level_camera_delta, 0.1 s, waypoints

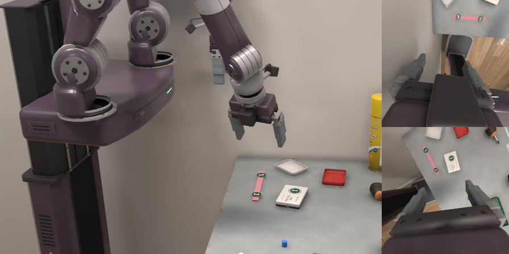R 128 559 1310, 18 91 36, 87 3 -50, 94. L 62 495 1610, 0 100 0, -33 0 -94, 94. Camera 1578, -2 37 93, 100 6 0

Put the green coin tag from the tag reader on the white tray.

hold
